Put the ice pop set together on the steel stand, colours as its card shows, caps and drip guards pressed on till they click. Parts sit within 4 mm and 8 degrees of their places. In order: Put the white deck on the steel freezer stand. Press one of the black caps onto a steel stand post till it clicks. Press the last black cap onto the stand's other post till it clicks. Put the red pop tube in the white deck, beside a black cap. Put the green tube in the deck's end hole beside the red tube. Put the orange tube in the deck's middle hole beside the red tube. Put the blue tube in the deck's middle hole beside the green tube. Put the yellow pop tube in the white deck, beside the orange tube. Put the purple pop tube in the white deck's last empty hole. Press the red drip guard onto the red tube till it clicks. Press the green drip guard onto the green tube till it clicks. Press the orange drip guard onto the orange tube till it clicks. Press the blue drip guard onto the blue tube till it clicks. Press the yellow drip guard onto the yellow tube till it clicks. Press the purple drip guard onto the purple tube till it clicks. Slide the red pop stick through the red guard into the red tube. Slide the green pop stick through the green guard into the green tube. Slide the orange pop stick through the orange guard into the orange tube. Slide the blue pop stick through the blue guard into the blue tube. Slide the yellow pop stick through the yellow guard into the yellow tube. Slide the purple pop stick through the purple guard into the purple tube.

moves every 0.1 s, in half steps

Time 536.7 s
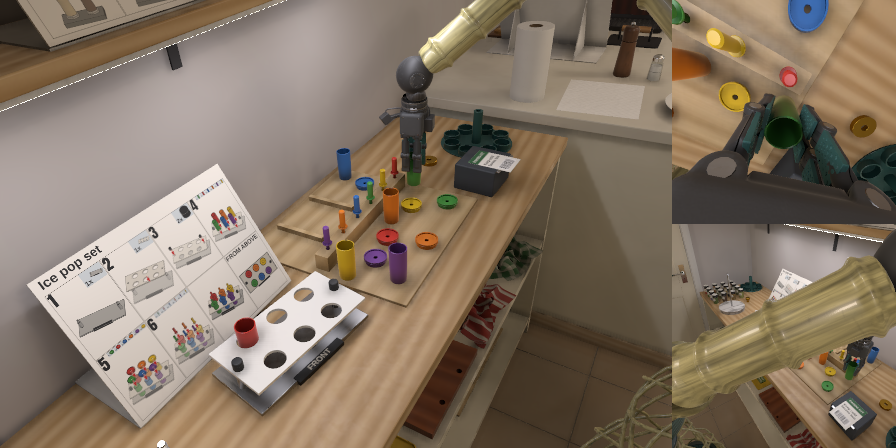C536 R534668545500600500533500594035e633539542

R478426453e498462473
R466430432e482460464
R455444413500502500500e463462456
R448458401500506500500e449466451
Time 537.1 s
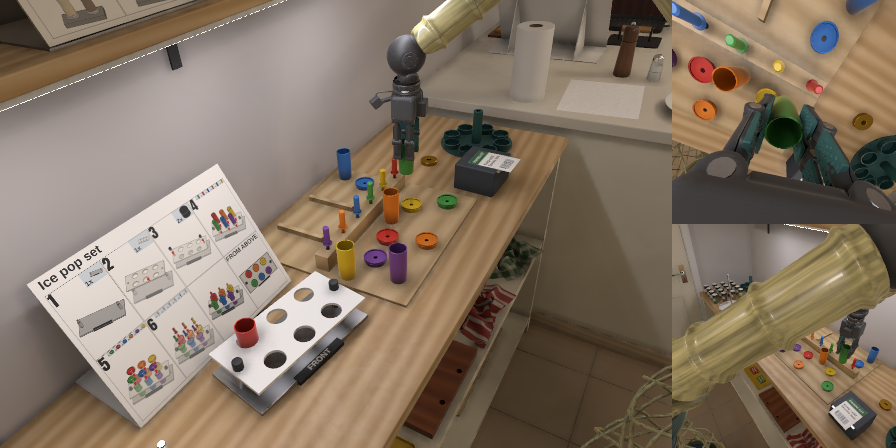C536 R527652531500600500534500594035e630531535

R445476393500506500500e440472447
R444486391498508501500e434478446
R444494391498508501500e430482443
R443496392498508501500e429486441
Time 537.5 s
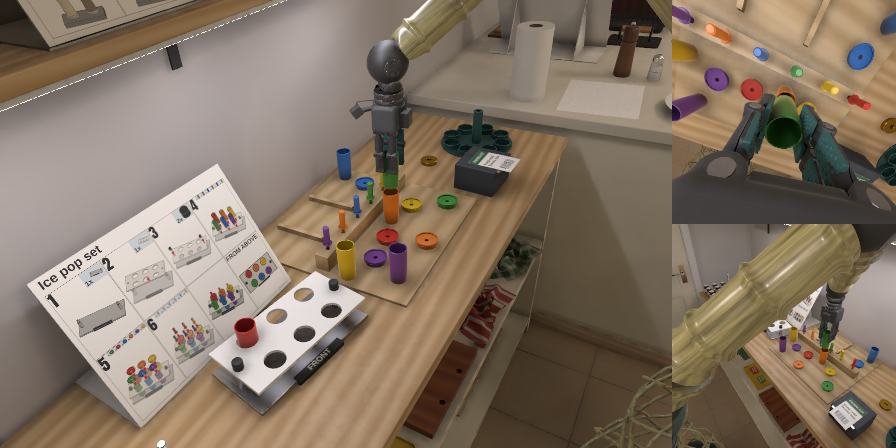C536 R517648510500600501539499592035e615525522

R442498391498510501500e430490439
R444500391500510500500e431492436
R444500391500510500500e433494432
R443498392498510501500e437498430
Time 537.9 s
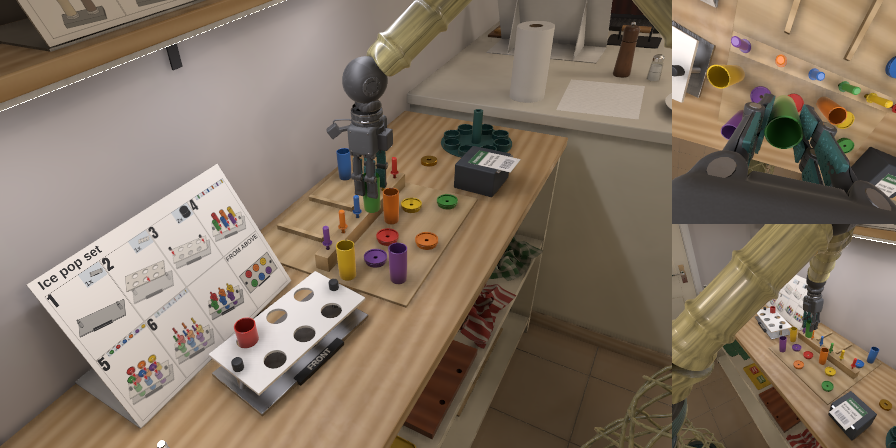C536 R503648484501600501546499589035e599523507

R443498392499510503500e439500429
R445500393499510503500e440502428
R444498391498510501500e441506425
R443498392498510501500e443510424
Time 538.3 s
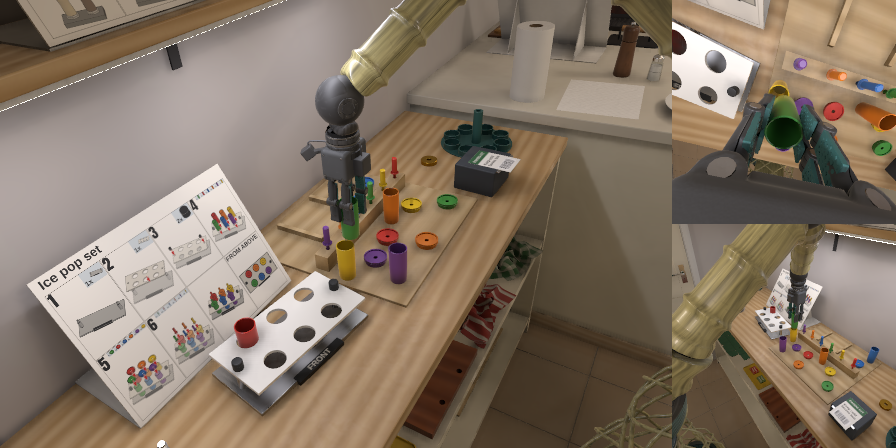C536 R491648460500600500553499585035e586523490

R443500392500510500500e444514423
R445500393501510502500e447516424
R445500393499510503500
R444498391498508501500
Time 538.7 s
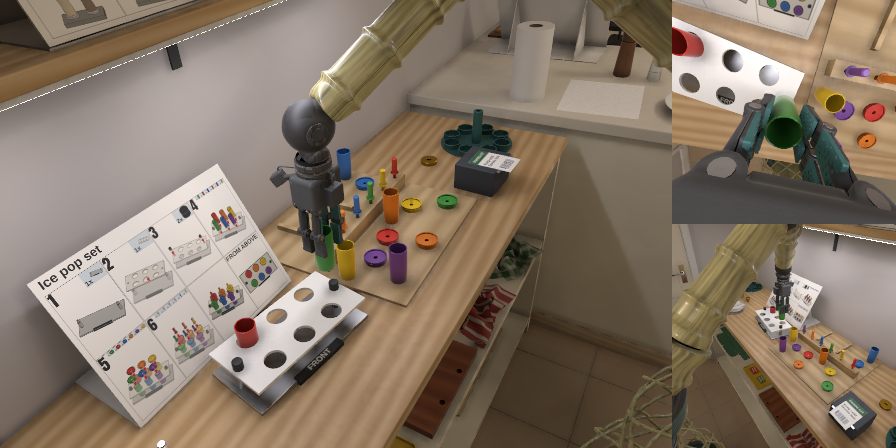C536 R478648436500600501559499580035e574527473

R444500394498508501500
R444502394499508503500e455532422
R447510396501506502500e455540426
R451514403501504502500
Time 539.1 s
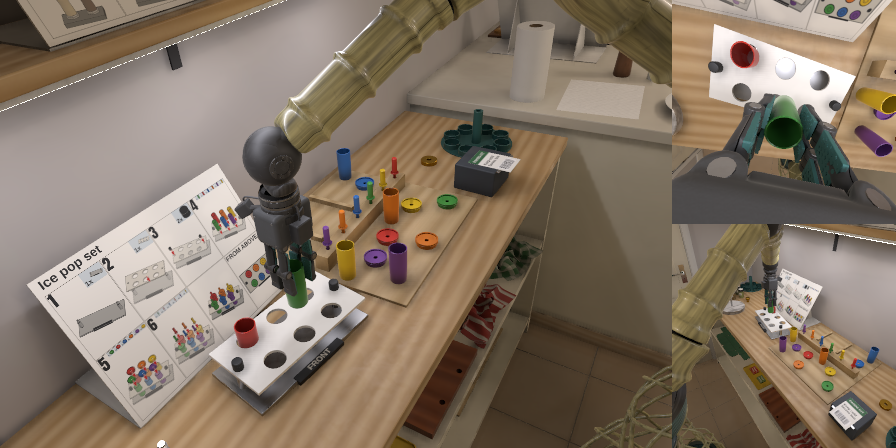C536 R466649413501600501564499577035e563534455

R458520418
R467524434
R478528457
R485528474
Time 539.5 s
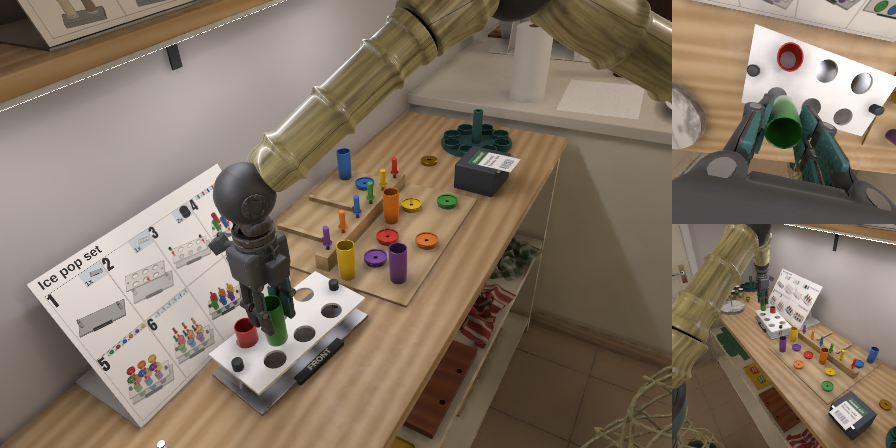C536 R459655397501600501564499576035e556543443

R490522487
R496518493
R499514498
R500508500
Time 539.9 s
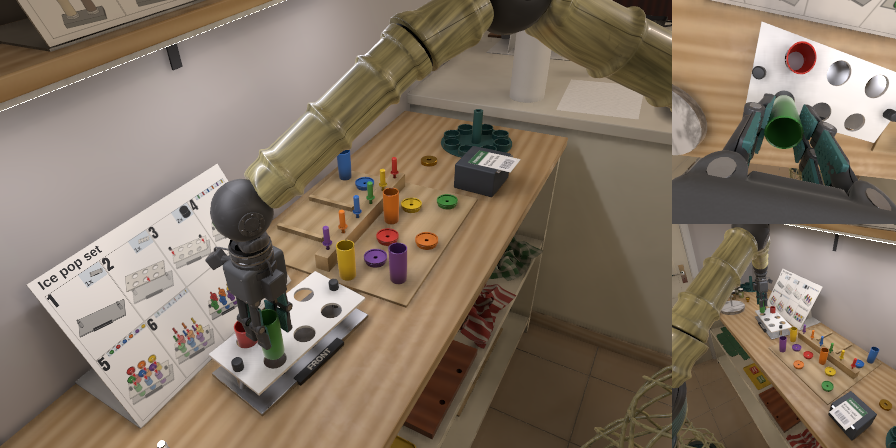C536 R457659395500600501564499576035e555546441

R500504500
hold
hold
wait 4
R502502499
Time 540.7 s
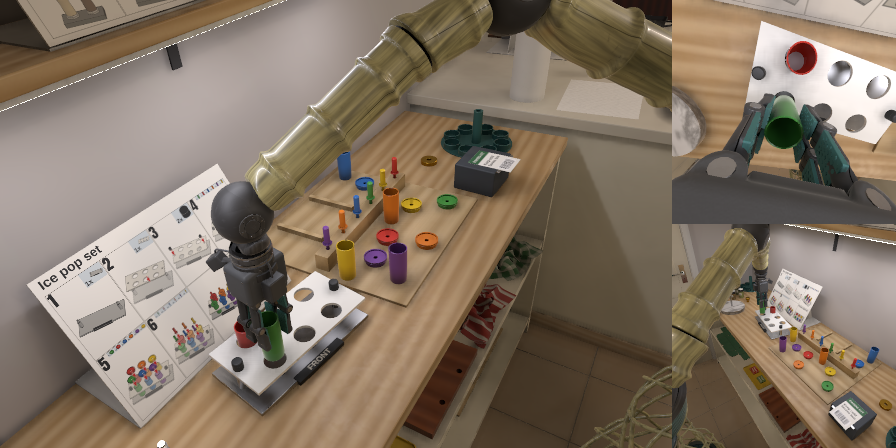C536 R457660395500600501564500576035e554546441

R503506501498502501500
R501510502
R500510500
R500512500
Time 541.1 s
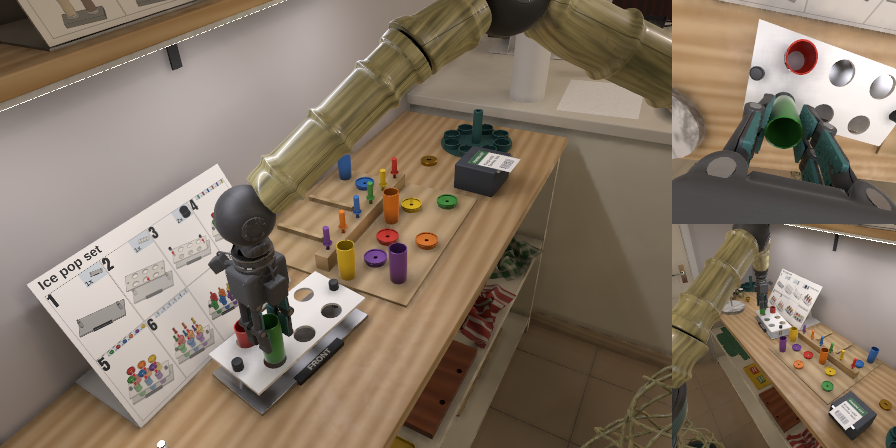C536 R458662396500600500565500576035e554547441

R502512499e495510507
R502512499e495510507
R500510500e496508500
R500510500
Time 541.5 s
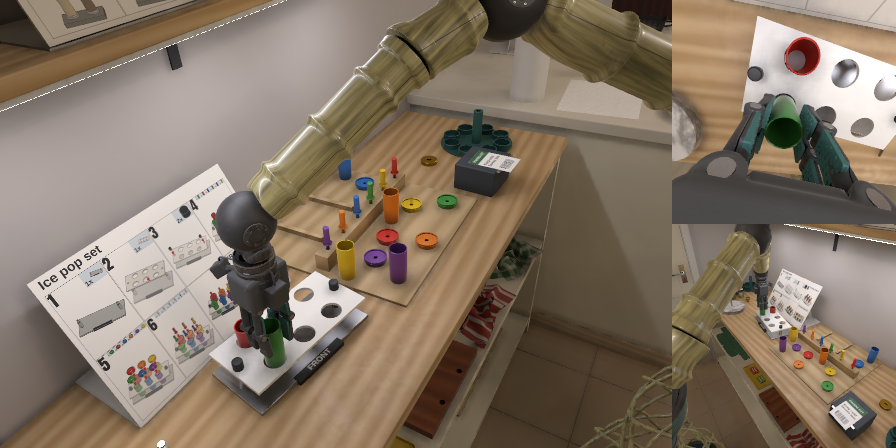C536 R458664396500600500565500576035e553549442

R500512500
R500512500
R500510500
R502510499
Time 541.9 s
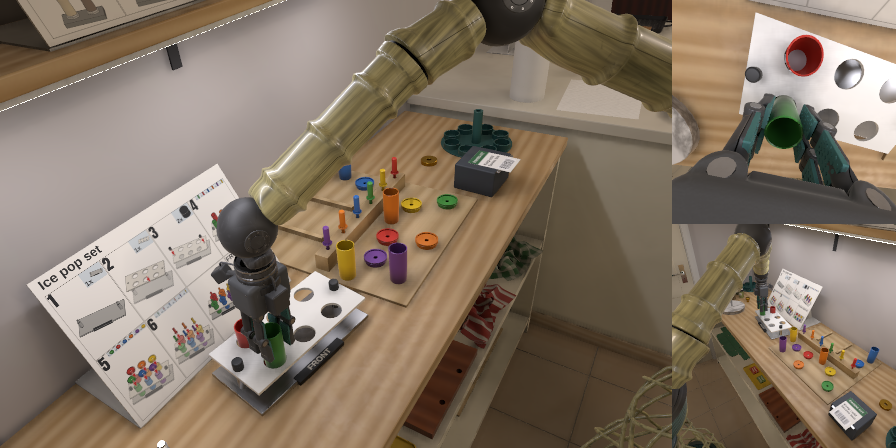C536 R458667396500600500565500576035e553550442

R502510499
R500510500
R500510500
R500510500
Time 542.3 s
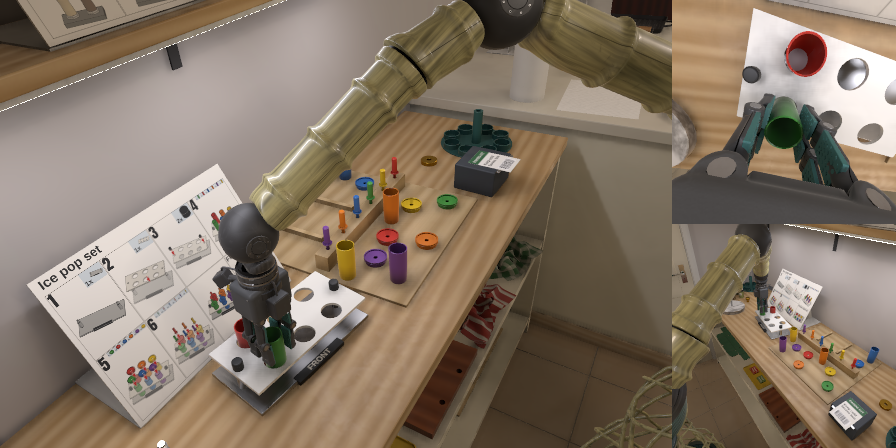C536 R458669396500600500565500576035e552551441

R500512500
R500512500
R500512500
R500510500
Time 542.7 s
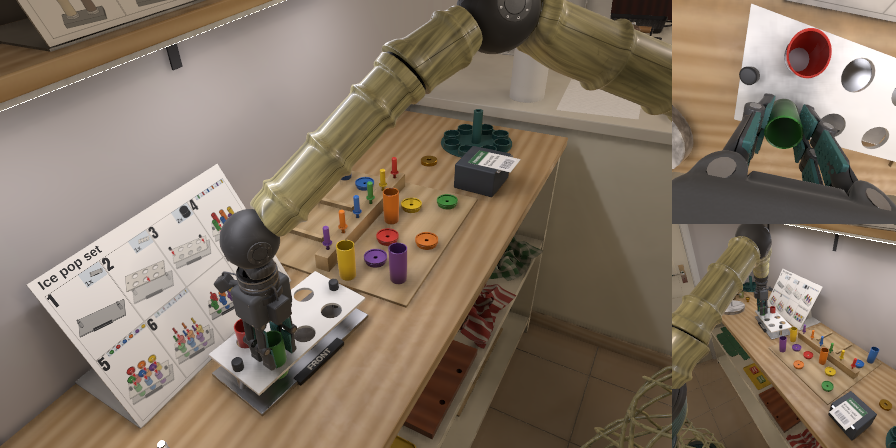C536 R458672396500600500565500576035e551552441

R502510499
R502510499
R500510500
R500510500
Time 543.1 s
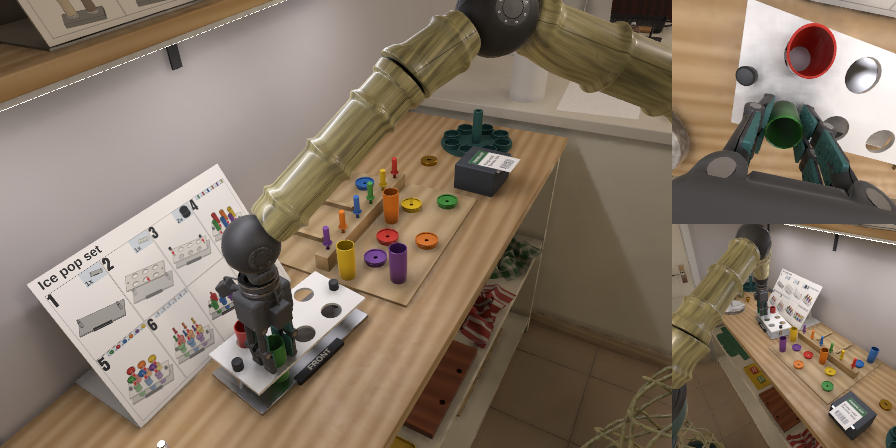C536 R458674396500600500565500576035e551554441

R500510500
R500510500
hold
R500500500
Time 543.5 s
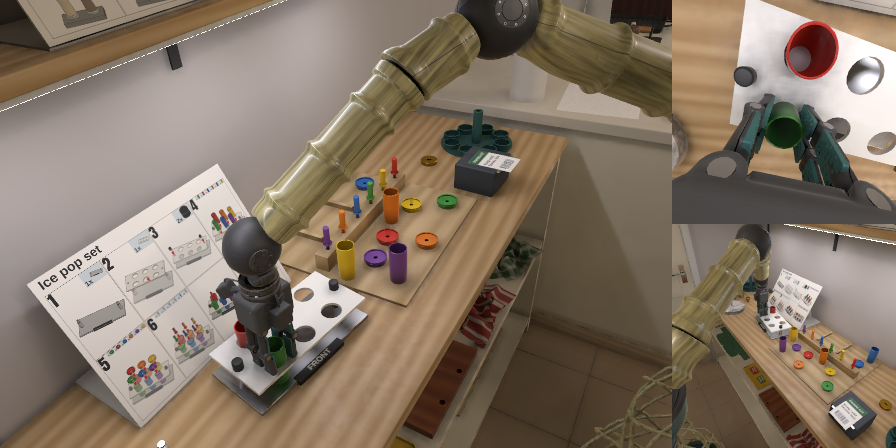C536 R458675396500600500565500576035e550554441

hold
hold
hold
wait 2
R500500500500500500517
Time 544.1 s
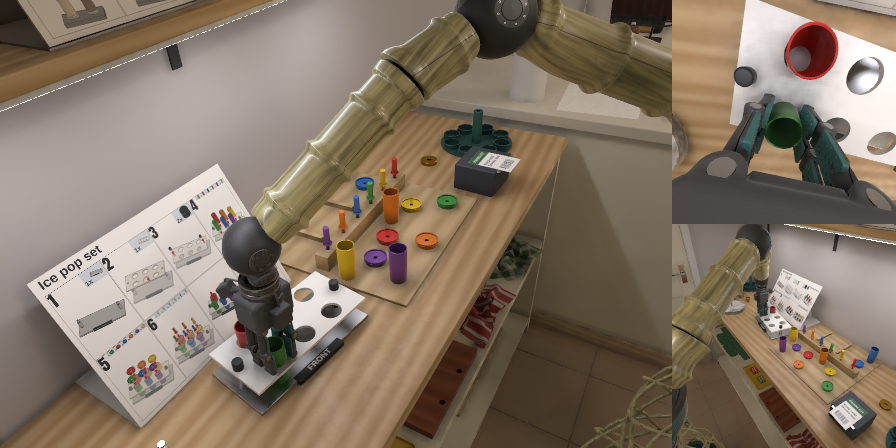C536 R458675396500600500565500576035e550554441

hold
hold
hold
hold
hold
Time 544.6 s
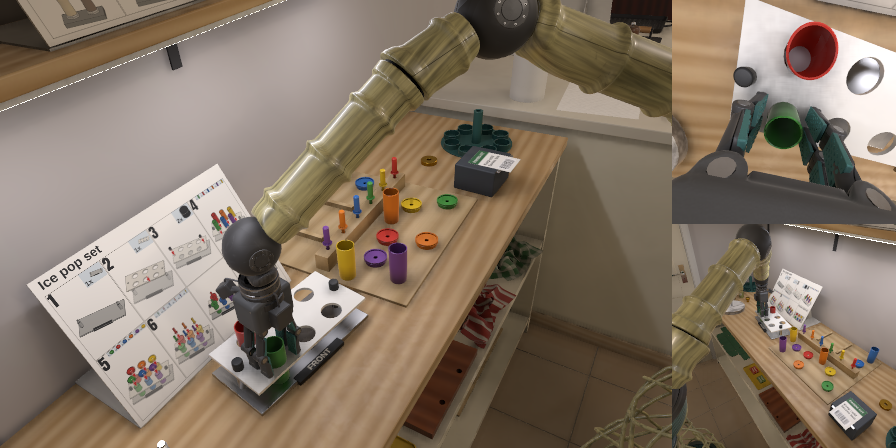C536 R458675396500600500565500576052e550554441

R502480499
R502456499
R502434503
R506426510
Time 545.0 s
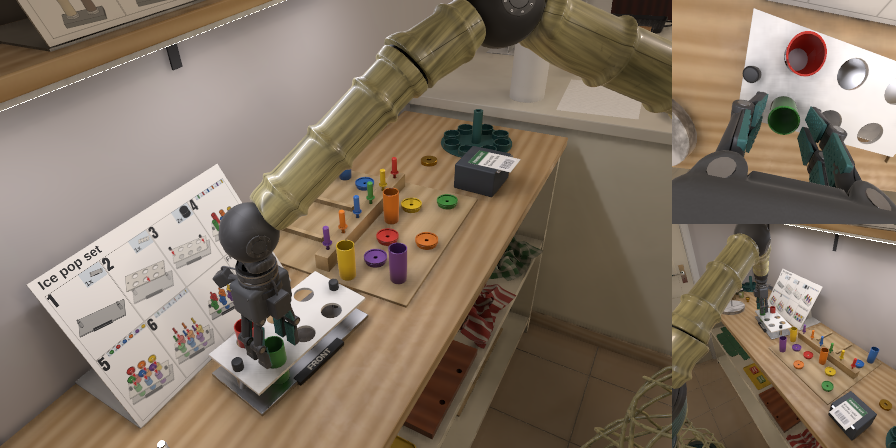C536 R458667396499600500565501576052e553549441

R517422534e531448533
R531424558
R543442583499500498500
R551468600
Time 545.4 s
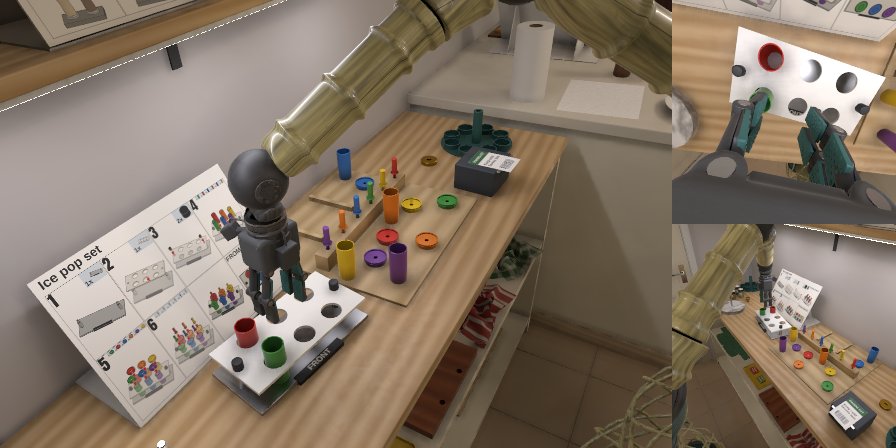C536 R464651408499600500565501576052e561536451

R553488608e543458583
R555498611e543466583
R557502610e545472578
R556500609e546474575
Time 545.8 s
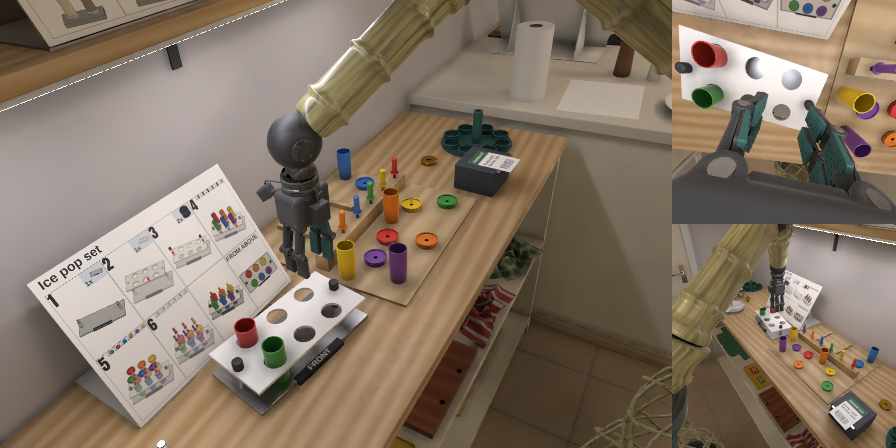C536 R476650431499600499565501576052e571528468

R557498611e547476574
R556500609501500497504e549480573
R556502609e550484571
R556500609e553486569
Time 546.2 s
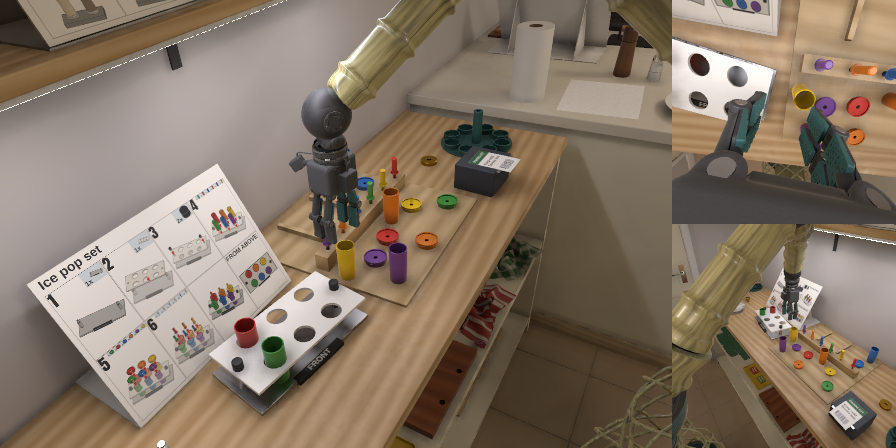C536 R488650456500600499565501576056e583523485

R556498609e555488568
R557498610e558492568
R556500609e557494567
R555502607e557498564
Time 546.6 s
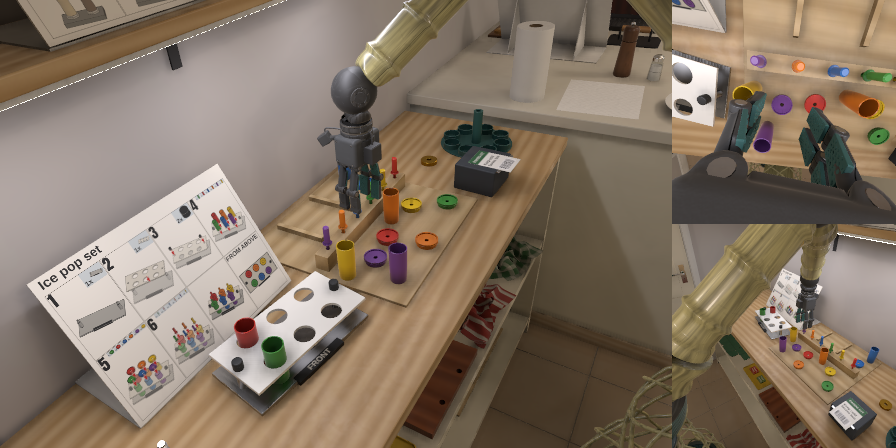C536 R500650480500600499565501576056e596521501

R553506604e554502559
R550508598e550506554
R542510584e540508546
R534514568e533508537
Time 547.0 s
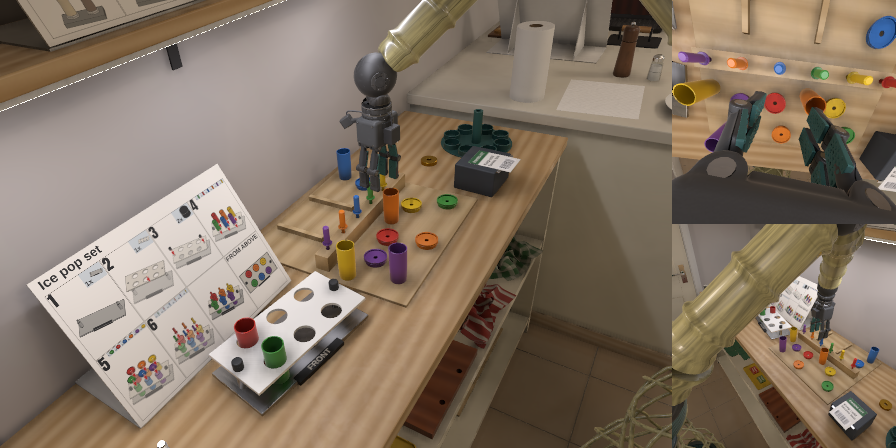C536 R511652501500600499565501576056e607522513

R526516550e519508526
R517516534e510508517
R512516521e503508510
R506514510502498499500e499506505
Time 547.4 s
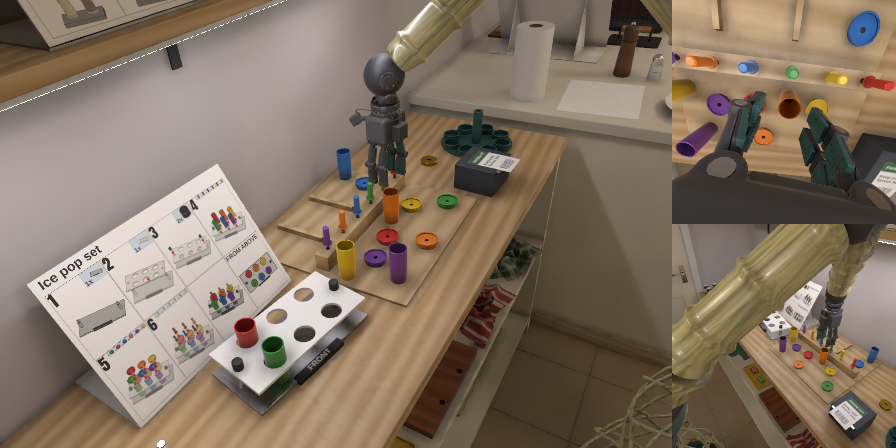C536 R515655510500600499565500576056e611524518

R503512505
R501508502
R500504500
hold
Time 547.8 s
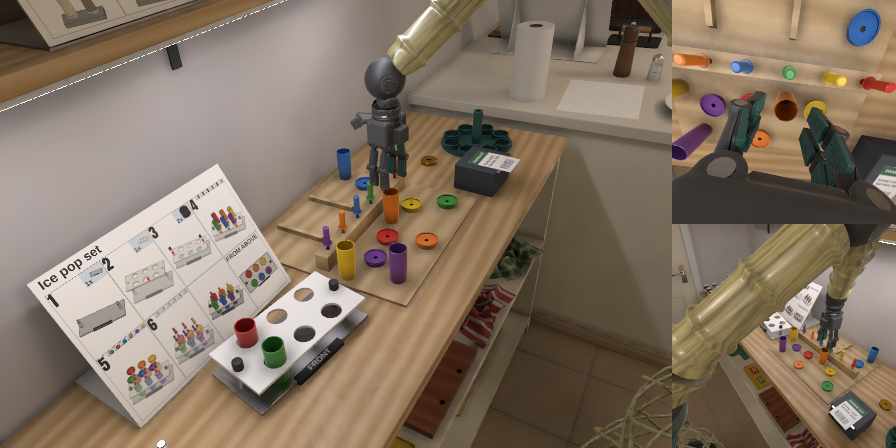C536 R515657511501600500564500577056e610525519

hold
R505516501
R506534503
R506548503
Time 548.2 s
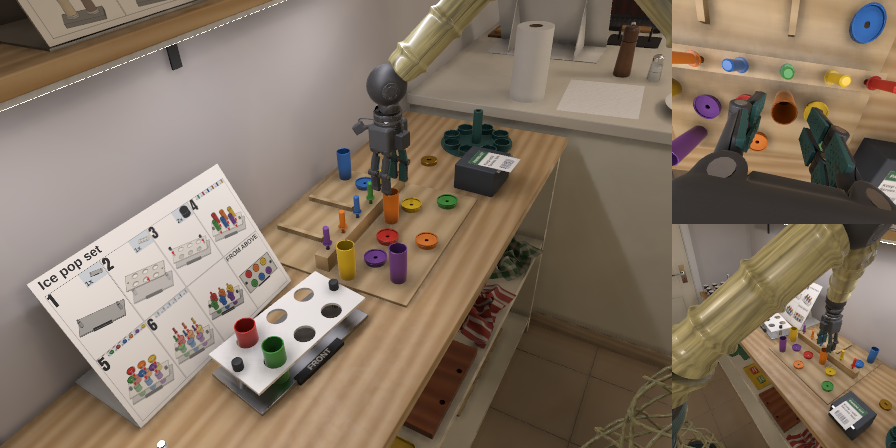C536 R516662511501600500564500577056e609526519

R503552501
R500548500e478524506
R500540500e482522506
R500528500e488514503
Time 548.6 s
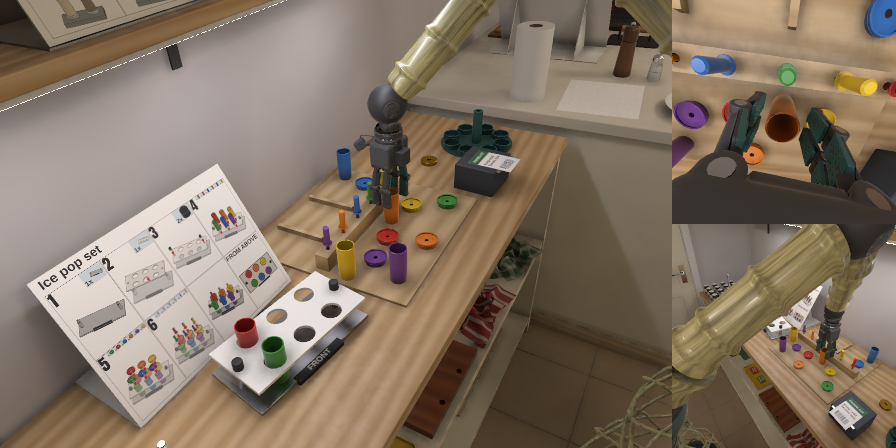C536 R517672512501600500564500577056e604531520

R502520499
hold
hold
R499498498
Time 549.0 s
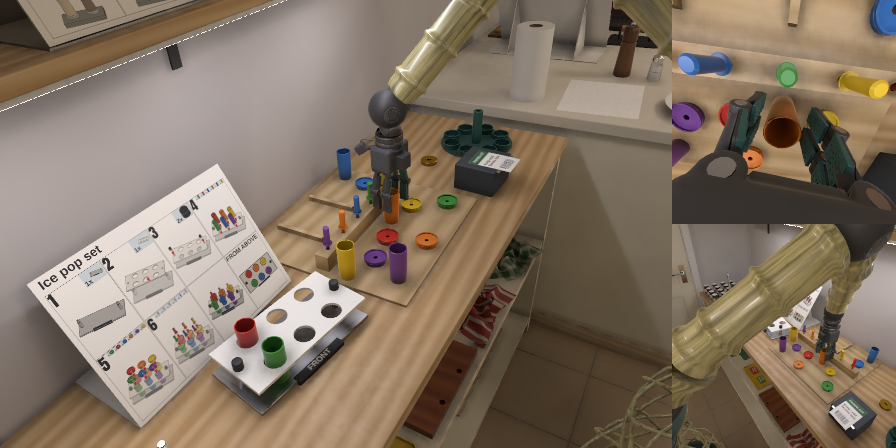C536 R517674512501600500564500577056e602532520

R499500498500500500460
R499500498500500500460
R500498500500500500460
R500498500500500500464
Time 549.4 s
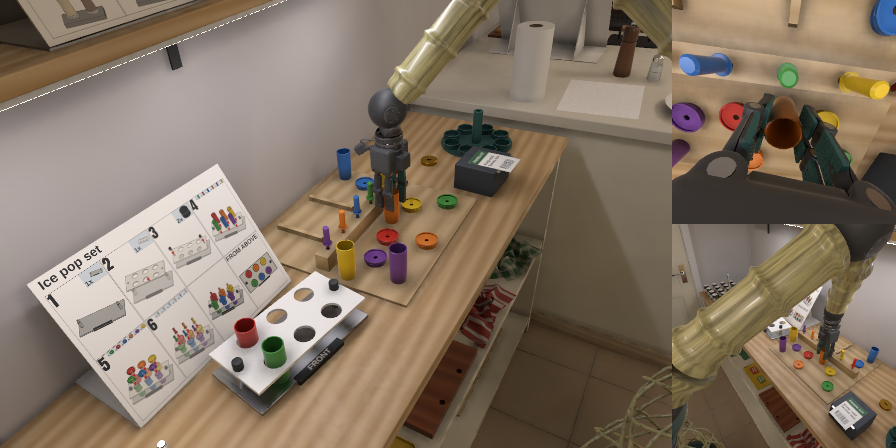C536 R517674512501600500564500577036e602532520

hold
hold
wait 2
R501478497
R500456496
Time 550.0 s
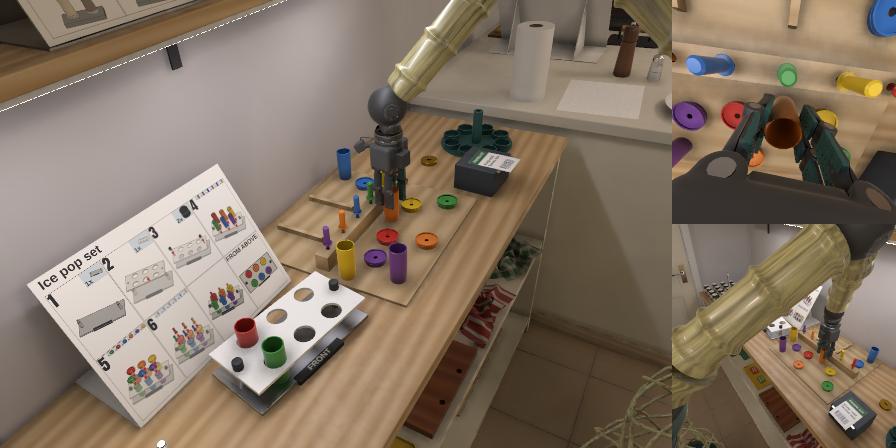C536 R516671512501600500564500577036e603531520

R495436491
R490428483e525472491
R476422466e515470482
R463422448e500470468
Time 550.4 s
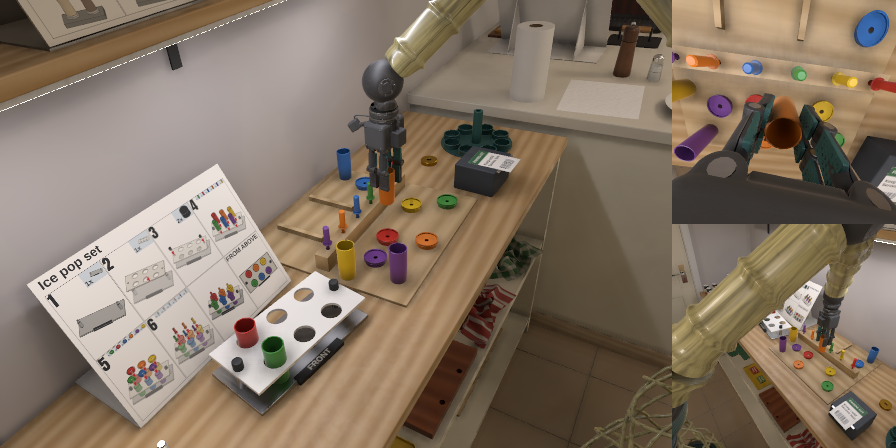C536 R513655506500600500564500577036e608525517

R451432427e479476455
R442448411e463482447
R434464404e450492441
R433480403e443500441
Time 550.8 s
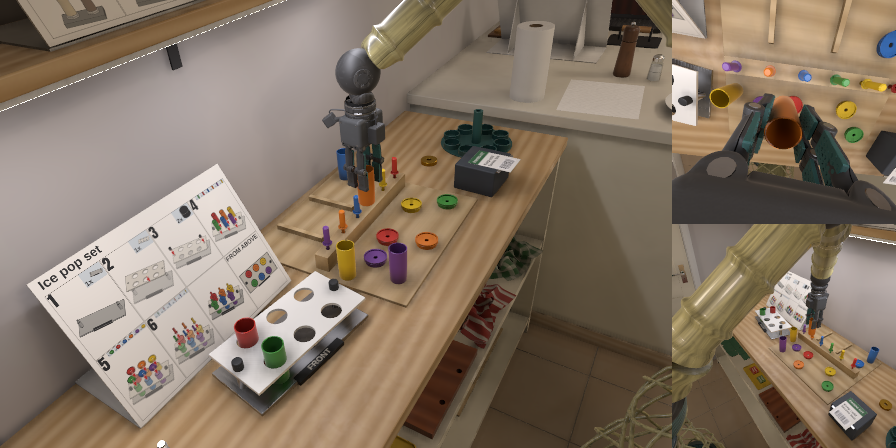C536 R500645487501600500564499577036e600521505

R434492402e440506440
R432496401e439510438
R431500399e438516436
R432500401e440518435
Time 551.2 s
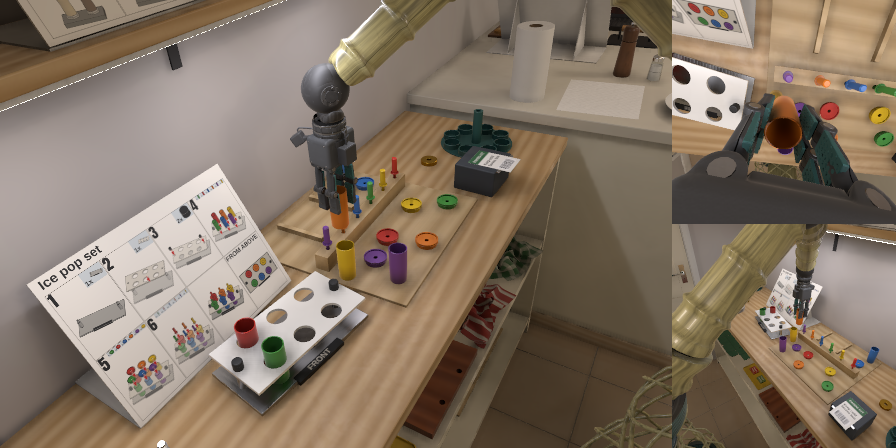C536 R485644465501600500564499576036e586523491

R433500400e442522434
R432500401e443526433
R432502401e442530432
R433506400e444534431
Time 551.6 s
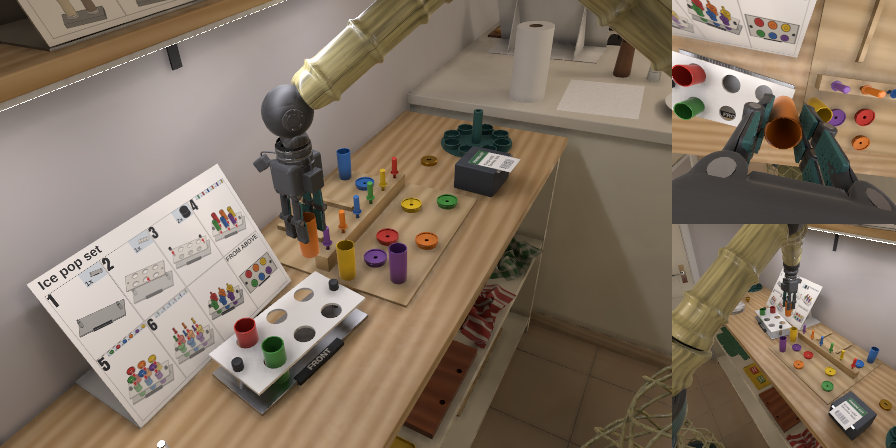C536 R470645443502600500564499577036e573529476

R436516405e447540431
R441524414e450546437
R451532431e457544449
R464538449e465540463
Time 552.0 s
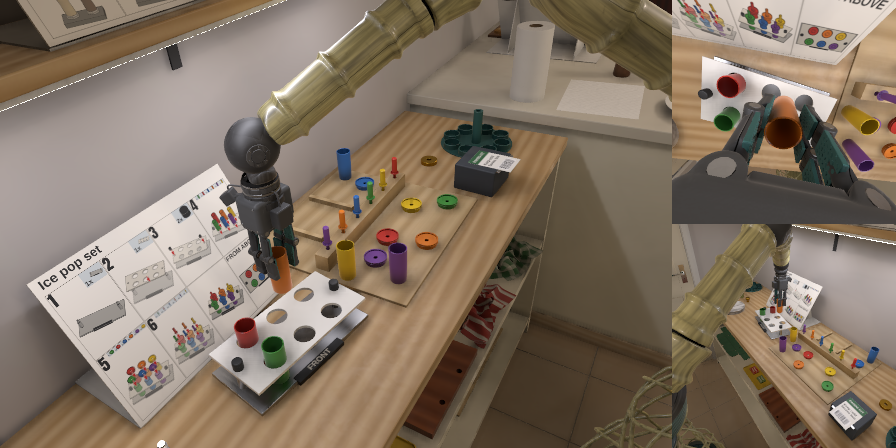C536 R458651426502600500564499577036e561539461

R478538469e475532477
R488534484e484524488
R495526491
R498518497
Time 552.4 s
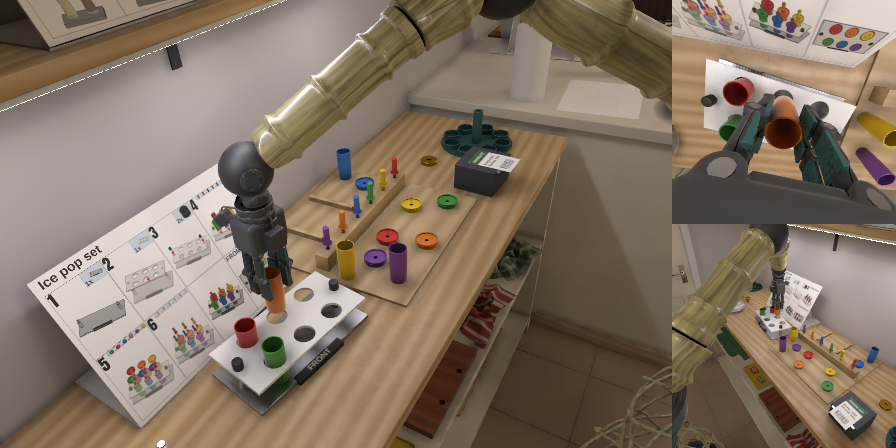C536 R456658422501600500564499577036e557545458

R499512498
R500510500
hold
hold
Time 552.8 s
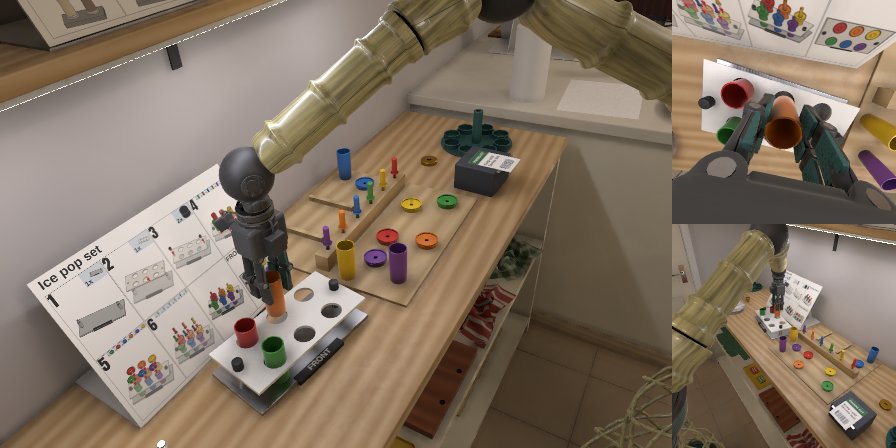C536 R456659422501600500564500577036e556546457

hold
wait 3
R500502500501502502500
R499506498
R499510498
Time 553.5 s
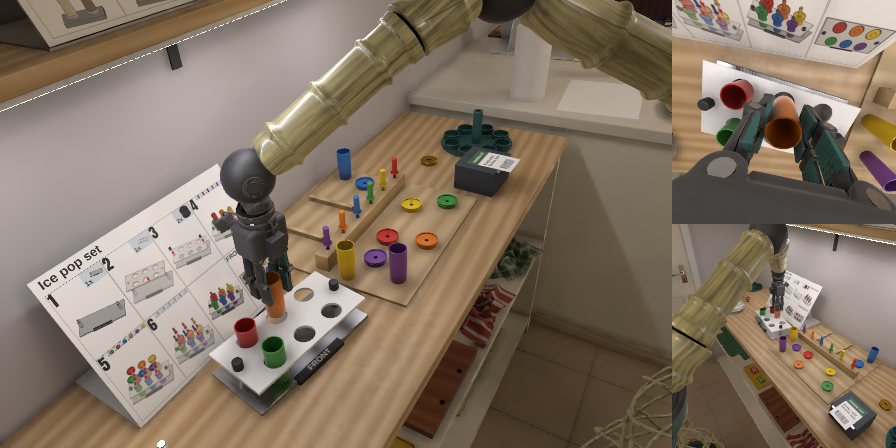C536 R455660422500600500565500576036e556546457

R500512500
R500512500
R500510500
R500510500
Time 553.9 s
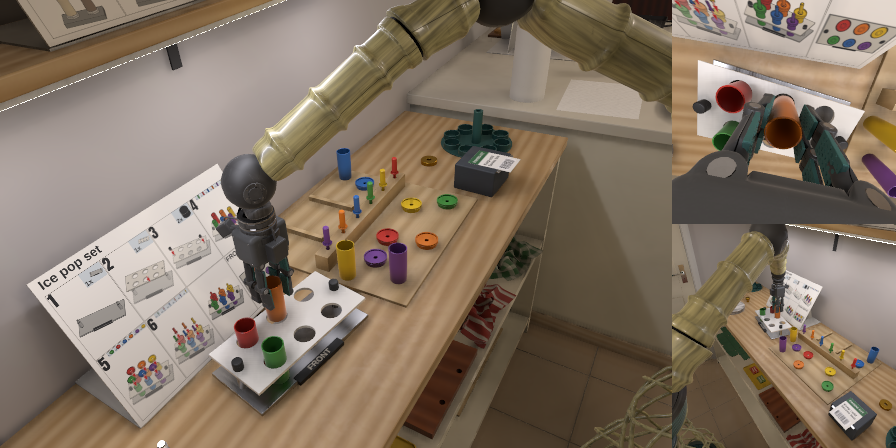C536 R455663422500600500565500576036e555547457

R500510500
R502510499
R502510499
R500510500
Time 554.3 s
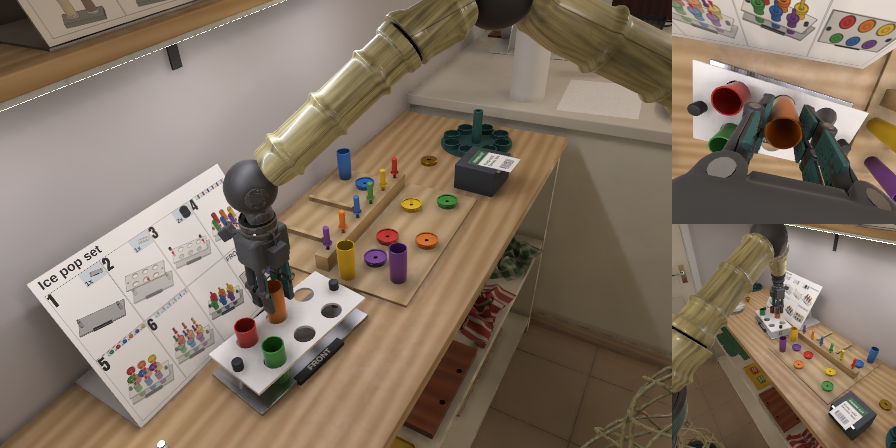C536 R455665422500600500565500576036e555548457

R499510498
R499510498
R502510499
R502510499
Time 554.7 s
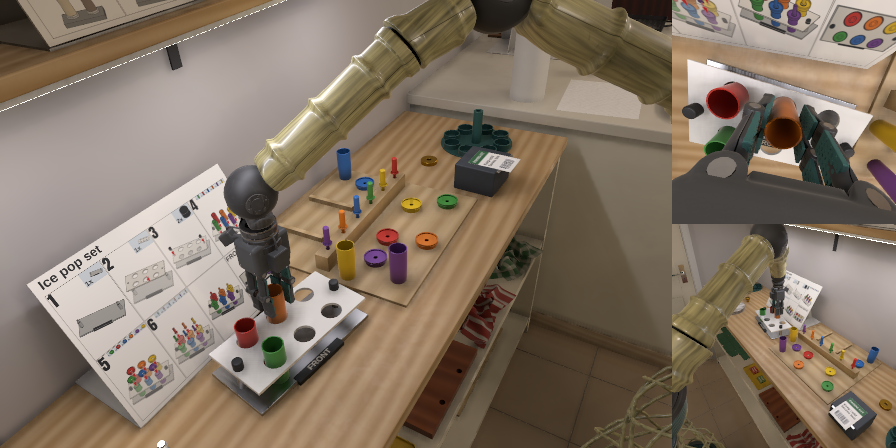C536 R455668422500600500565500576036e554550456

R500512500
R500512500
R500512500
R500510500
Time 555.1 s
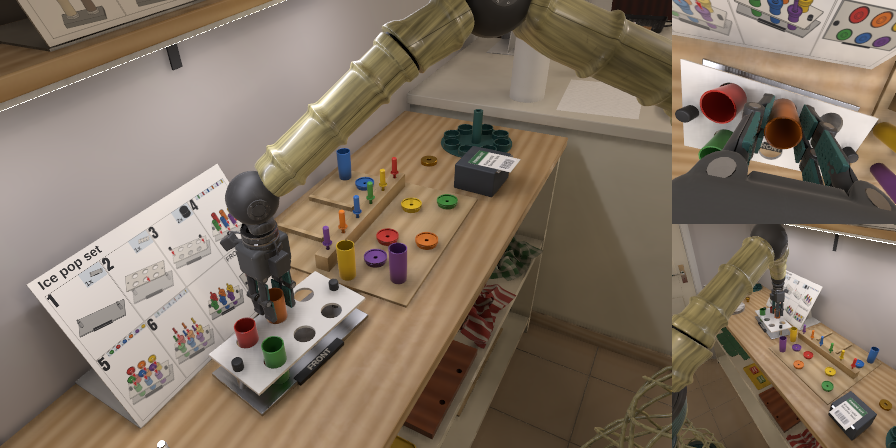C536 R455671422500600500565500576036e553551456

R500510500
R500510500
R500510500e499506505
R500510500e499506505
